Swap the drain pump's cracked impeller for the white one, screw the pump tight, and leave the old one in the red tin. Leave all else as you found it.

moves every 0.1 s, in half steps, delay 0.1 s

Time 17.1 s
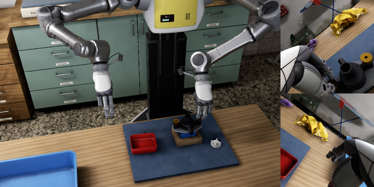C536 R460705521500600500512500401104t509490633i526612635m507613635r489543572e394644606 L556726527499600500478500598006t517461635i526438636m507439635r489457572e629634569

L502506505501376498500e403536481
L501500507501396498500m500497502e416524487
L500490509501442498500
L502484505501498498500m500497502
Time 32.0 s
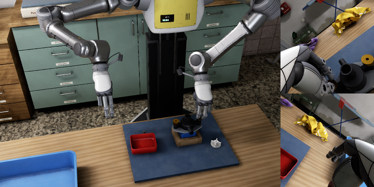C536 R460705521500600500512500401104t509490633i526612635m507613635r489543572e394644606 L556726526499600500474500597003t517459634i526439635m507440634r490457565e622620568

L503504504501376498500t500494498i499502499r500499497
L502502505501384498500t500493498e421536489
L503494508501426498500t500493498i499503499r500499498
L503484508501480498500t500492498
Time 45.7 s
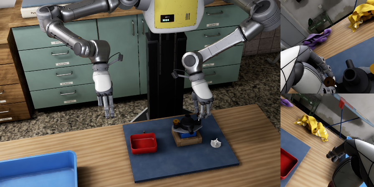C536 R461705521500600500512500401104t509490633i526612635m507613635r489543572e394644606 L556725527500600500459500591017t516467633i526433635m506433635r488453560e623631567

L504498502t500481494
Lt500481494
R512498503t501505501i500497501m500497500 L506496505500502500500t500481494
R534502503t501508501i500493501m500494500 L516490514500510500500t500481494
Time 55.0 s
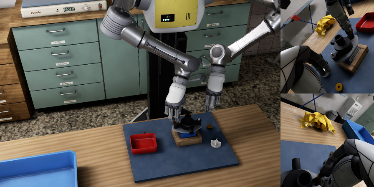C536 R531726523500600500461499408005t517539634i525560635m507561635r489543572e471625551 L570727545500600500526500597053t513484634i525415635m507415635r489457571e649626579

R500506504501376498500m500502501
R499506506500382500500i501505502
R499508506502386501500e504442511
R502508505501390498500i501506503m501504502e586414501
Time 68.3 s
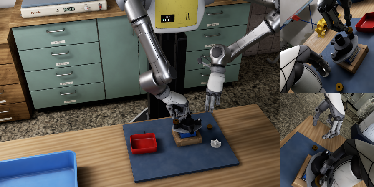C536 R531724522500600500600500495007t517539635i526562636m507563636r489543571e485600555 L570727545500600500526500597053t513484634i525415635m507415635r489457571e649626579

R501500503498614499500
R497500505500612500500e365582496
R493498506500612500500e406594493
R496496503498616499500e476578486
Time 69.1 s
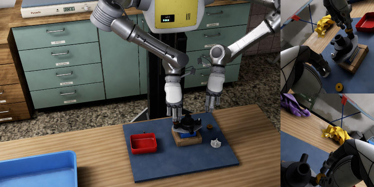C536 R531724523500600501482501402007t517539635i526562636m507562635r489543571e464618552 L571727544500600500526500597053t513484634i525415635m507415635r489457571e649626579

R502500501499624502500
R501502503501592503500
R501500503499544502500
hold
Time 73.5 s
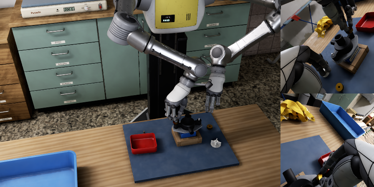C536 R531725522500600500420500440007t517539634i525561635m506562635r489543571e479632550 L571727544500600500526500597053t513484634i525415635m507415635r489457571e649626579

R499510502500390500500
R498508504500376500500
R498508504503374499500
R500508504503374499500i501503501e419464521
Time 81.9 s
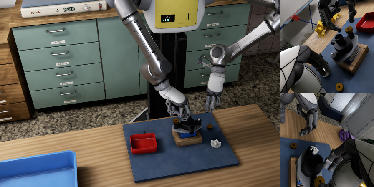C536 R532722522500600500583500444032t515527634i525574635m507577635r489543571e474597557 L571727544500600500526500597053t513484634i525415635m507415635r489457571e649626579

R492496503500600500500e422594492
R498496499496602498500
R505498498496602500500e543548478
R506506501497588501500
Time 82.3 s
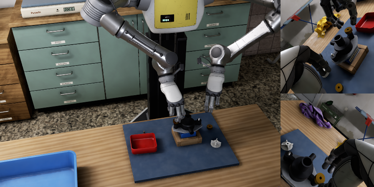C536 R530722523501600501524501403031t515527635i525574635m507575636r489543571e456614555 L570727544500600500526500597053t513484634i525415635m507415635r489457571e649626579

R504522502497550501500
R500534500
R498530499
R500520500
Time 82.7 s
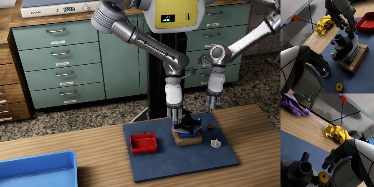C536 R531726523500600500492500400031t515527635i525574635m507575636r489543571e464621552 L571728544500600500526500597053t513484634i525415635m507415635r489457571e649626579

hold
hold
hold
hold
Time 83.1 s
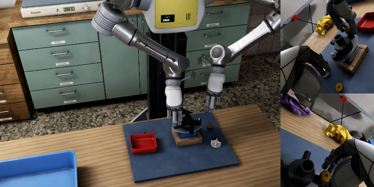C536 R531728522500600500493500400031t515527635i525574635m507575636r489543571e465623552 L571727544500600500526500597053t513484634i525415635m507415635r489457571e649626579

hold
R499500502t500502500m500499500
R499502502t501505500i500496500m500495500
Rt501506500i500493500m500495500
R499500502500494500500t501505500i500496500m500494500
R499498502500468500500t501505500i500495500m500497500
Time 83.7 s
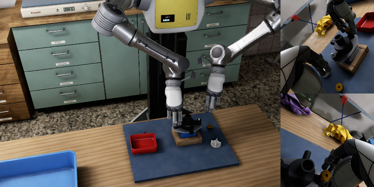C536 R531729522500600500493500400024t515531635i525571635m507571636r489543571e465623552 L571728544500600500526500597053t513484634i525415635m507415635r489457571e649626579

R499498502500438500500t501506499i500498500m500497499
R497498501500424500500t502517494i499493498m500492496r500500498e461474512
R497498501500420500500t503528489i498488496m499487494r500500497
R499498502500420500500t503529488i498488495m499486493r500500497e494464508
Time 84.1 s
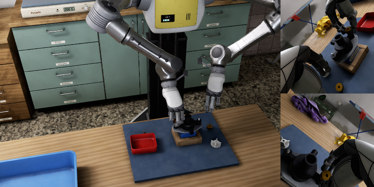C536 R531729522499600500530500404019t516533635i526568635m507570636r489543571e459619553 L570727544500600500526500597053t513484634i525415635m507415635r489457571e649626579

R499498502501426498500t503529488i498488495m499485493r500500497
R500494500501454498500t503529488r500500497
R500488500499482497500t503528488i498488496r500500497
R500482500t503529488r500501497
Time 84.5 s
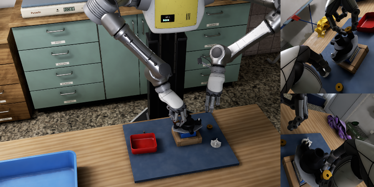C536 R531729523500600500571500430017t516535634i525566634m506569635r489543567e459611555 L570728544500600500526500597053t513484634i525415635m507415635r489457571e649626579

R500478500t502529488r500501497
R500484500t502528489r500501497
Rt501521492i499491497m501488495r500501497
R500498504t501519494i499492498m501489496
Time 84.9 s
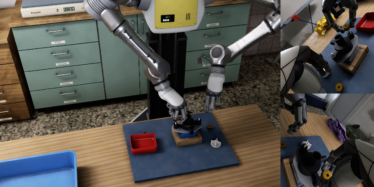C536 R531725522500600499572499431017t516535634i525567635m506569635r489544563e459608556 L570727544500600500526500597053t513484634i525415635m507415635r489457571e649626579

Rt500519494r500501498
R497496505t500519493r500502499 L496496500
R487486514500504500500t501520493 L481488489
R475480526500508500500t501520493 L462478473
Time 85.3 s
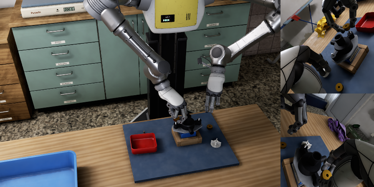C536 R531725522500600500572499431018t516535634i526567635m507570635r489546560e459608556 L570727544500600500526500597053t513484634i525415635m507415635r489457571e649626579

R454506545500514500500t500519493m499488495e443522513 L440470458e441474470
R440538556500518500500t500519493e425558513 L426464450e425468467
R438564557500520500500t501522492i498490497m499487495 L418462444e416468467
R446576549500518500500t501525491i498489496m500485494 L420464444e422474472
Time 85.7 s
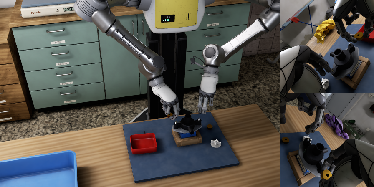C536 R522727530500600500565500424017t516535634i526567635m506570635r489547560e447613559 L559722536500600500526500597053t513484634i525415635m507415635r489457571e638621574

R461578539500516500500t500519493i498492497m500488495 L434476453e429486477
R476574528500516500500t500519493 L452488466
R488566516499514502500t500519493 L475496484
R496554509499510502500t501523492i498491497m500487495
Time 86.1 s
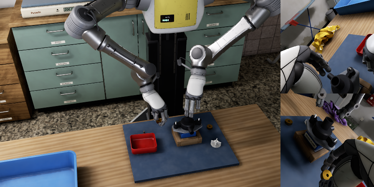C536 R513743538501600500555500416017t516535634i525567635m507570635r489547560e437631561 L545717526500600501526499597053t513484634i525415635m507415635r489457571e624616569

R500540504t501526490i498489496m500486494
R500526504t501524491i499490496
R501512503t500519493i499492497m499488495
Rt500519494i499493498
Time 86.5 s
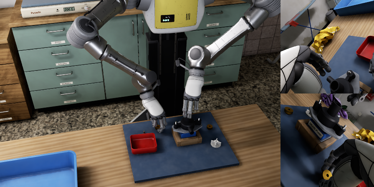C536 R512753539500600500551500414017t516535634i525567634m507570635r489547560e437641561 L544717525500600500526500597053t513484634i525415635m507415635r489457571e623617569

R501498503t500519493
Rt500519493
Rt500519493
Rt500519494
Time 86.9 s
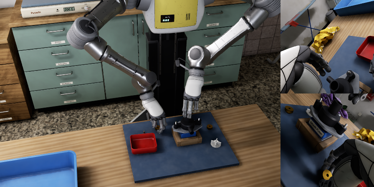C536 R512753539500600500551500414017t516535634i526567635m506570635r489547560e437641561 L544717525500600500526500597053t513484634i525415635m507415635r489457571e623617569

Rt500519494 L504498502
Rt499519494
Rt499519493
Rt499519493
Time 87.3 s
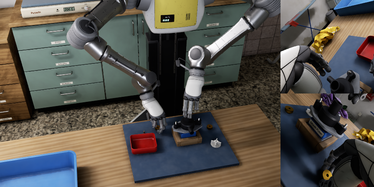C536 R512753539500600500551500414017t516535634i526567635m506570635r489547560e437641561 L544717525500600500526500597053t513484634i525415635m507415635r489457571e623617569

Rt499519493
Rt499519493
Rt499510497i499496499m500494498 L501512503t501496500i500504500m500503500
R503496504t500500501i500499500m500499500 L499534502t501493500i500507500m500507500
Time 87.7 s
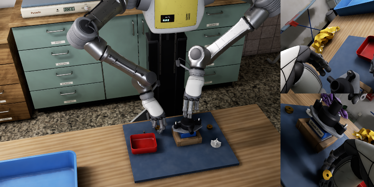C536 R512753539500600500551500414017t516535633i526567635m506570635r489547560e437641561 L544717525500600500526500597053t513484634i525415635m507415635r489457571e623617569

Rt500499500i500501500m500501500 L500546500t502490500i500510500m500510500
R502496501 L502540501t502489500i500511500m500511500
Rt500501499i500501500m500501500 L501526503t502490501i500511500m500511500e491522496
R501496503t500500499i500501500m500501500 L501512503t501491501i500506500m500510500e495510497
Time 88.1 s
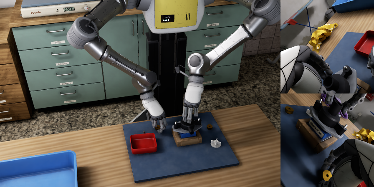C536 R512753539500600500551500414021t516532634i526569635m506571636r489547560e437641561 L544726525500600500526500597030t515473634i525427636m507426635r489457571e623625568

R500482504500498500500t499495500i500505500m500505500 L501504503t501493500i500506500m500505500
R501460507500492500500t498490500i500510500m500509499r500498505 Lt500496499i500504499m500502499
R504438520500476500500t498488500i500512500m500511499 L503500504t501483494i499510497m500507496r500500498
R506422538500454500500t498488500i500512500m500510500r500499506e483424512 L503496504t503472489i498515495m499513494r500500497
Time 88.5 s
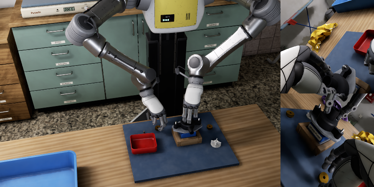C536 R512748540500600500555500416035t515526634i526576635m506578635r489546563e436637561 L544727524500600500526500597022t515469635i526431636m507431636r489457571e622626567

R508422548500446500500r500499506e482422516 L503488504t503468487i497517494m499515493r500500497
R507432545502452501500r500499505e491434514 L501476503t503468487i497519493m499516493r500500497
R507454532502468501500r500498504e502448505 L501462503500502500500t503469487r500500497
R504480515503486499500r500499502e507470499 L504450502t503469487r500500497
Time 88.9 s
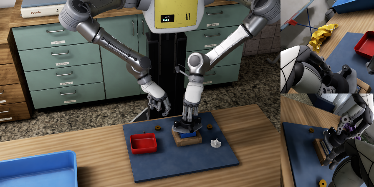C536 R513733548500600499580500440053t513516634i526585635m506586635r489544570e432622564 L544724525500600500526500597018t516467634i527431636m506433635r489457567e622624568

R504494506 L515458483500514500500t503469487r500499497
R503498504 L536486453500532500500t503469487r500499497
R501498503500500500500 L552516432500544500500t503469487m501514494r500499497
R502498501 L557538425500548500500t503470488r500499497
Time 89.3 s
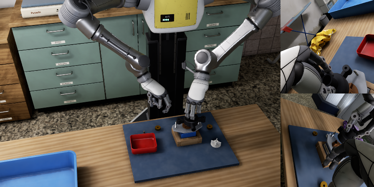C536 R513732550500600500582500442053t513516634i526585635m506586635r489543571e432619565 L548719518500600500540500591018t516467634i527432636m505433634r489456563e626617569

L557552427500550500500t503471488
L552560432499550502500t502472489m499514495r500499499
L544562439499548502500t502473490i495517494m499513495r500498499
L539560450497542501500t502474490
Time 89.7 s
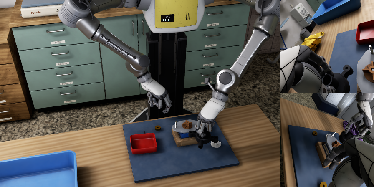C536 R514732549500600500582500442053t513516634i526585635m506586635r489543571e432619565 L559731503500600501570499571018t516467634i527432636m507433635r489454561e627623569

L528554465497534501500t502475490i496516494m500512494
L518552480498528499500t502475491m500512495e469568494
L509540491498518499500t502474491e476556495
L505530498500508500500t503470489i497518494m499513494
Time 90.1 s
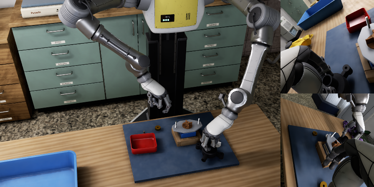C536 R514732549500600500582500442053t513516634i526585635m506586635r489543571e432619565 L564742496501600500585499552019t516467634i526432635m507433635r489453560e619635566

L501518503t503470488
Lt503470488
Lt503470488
Lt503470488
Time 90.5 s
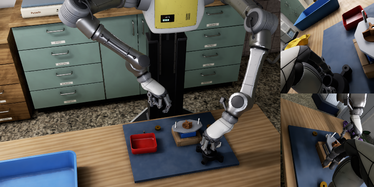C536 R514731550500600500582500443053t513516634i526585635m506586635r489543571e432619565 L564745496500600500586500550018t516468634i526432636m506434635r489453560e618639566

Lt503470488
Lt503470489
L503504504t502477492i498513495m500509496
L503502504t500492498i499505499m500503499
Lt500501500i500499500m500499500
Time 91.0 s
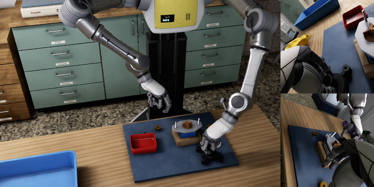C536 R514732550500600500582500442053t513516634i526585635m506586635r489543571e432619565 L564745495500600500586500550019t516468634i526432635m506434635r489453560e618639566

hold
Li500499500m500499500
L503498504t500500499i500499500m500499500
L503488504t500502500i500497500m500497500
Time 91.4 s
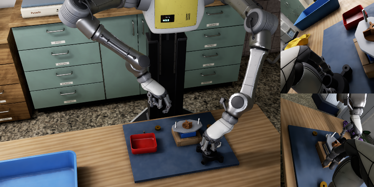C536 R514732549500600500582500442053t513516634i526585635m506586635r489543571e432619565 L564746495500600500586500551023t515470634i526430636m506432635r489453560e618639566

L503468504t499506500i499493500m500492500r500502503
L500448509497498501500t499509500i499491499m500489500r500503507
L498438537494490508500t498510500i500490499m501489500r500503507
L495436571489484515500t498510500i500490500m501489500r500502507
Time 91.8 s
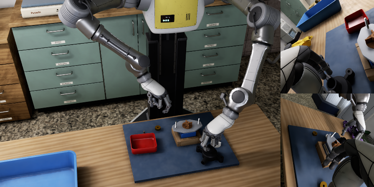C536 R513732549500600500582500443053t513516634i526585635m506586635r489543571e432619565 L564738496500600499585501552038t514477634i525422635m506423635r489456565e620634566

L494442592486480516500t498510500i500490500m500489500
L491450602485480517500t498511500i500489500m500489500r500500503
L490464606487480518500t498511500i500489500m500489500
L489478608487480518500t498511500i500489500m500489500r500500501e589596573
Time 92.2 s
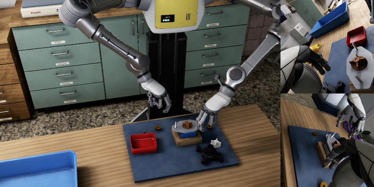C536 R514731550500600500582500442053t513516634i526585635m506586635r489543571e432619565 L562727515489599488576516563064t512489634i526409635m507409635r489457570e648637578

L488498609485480517500t498511499i500489500m500489500
R503500499 L487518607485480517500t499507500i500493500
R516496490 L491544584488482516500
R532492475 L494564559489484515500t500501500
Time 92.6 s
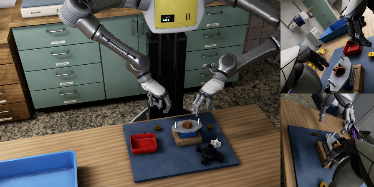C536 R514732549500600500582500442053t513516634i526585635m506586635r489543571e432619565 L559727536481595475563531571088t510501634i526397635m507397635r489457571e664659594

R551488458 L496570531493488510500e493604557
R564484449 L498566514497494507500e488574539
R569482442 L499550506498498504500
R571482443 L499536506
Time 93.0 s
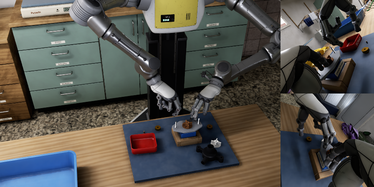C536 R526729540500600500582500443053t513516634i526585635m506586635r489543571e444615559 L559740541477592469556539573089t510502634i526396635m507396635r489457571e664681607

R571480443 L498518504
R566482445 Lm500502501
R554486451
R541490464 Li500502501m500504502
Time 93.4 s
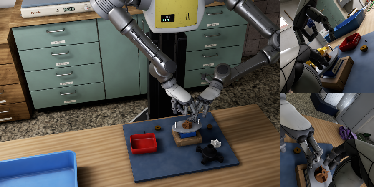C536 R540725528500600500582500443054t513516634i526585635m506586635r489543571e466608554 L559742541476591467555541573091t510502634i526395635m507393634r489457571e663685610

R522494482 Li500503501m500505502
R504496495 Lm500506502
Lm500507502
Li500504500
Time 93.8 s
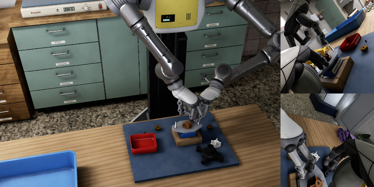C536 R544725524500600500582500442054t513516634i526585635m506586635r489543571e477604554 L559742541475591467555541572091t510502634i526395635m507393635r489457571e663686610

Lm501508502
hold
R497500501
Lm500509501
R495500502
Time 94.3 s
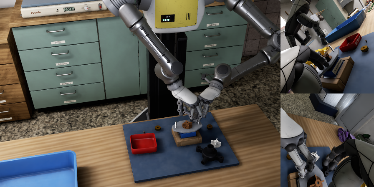C536 R544725524500600500582500442054t513516634i526585635m506586635r489543571e476604554 L559741541475591466555542572090t510502634i526397635m507394635r489457571e663686610

hold
Li500502501m500510501
R499500502
R499512502500496500500t501503500i500497500m501496500
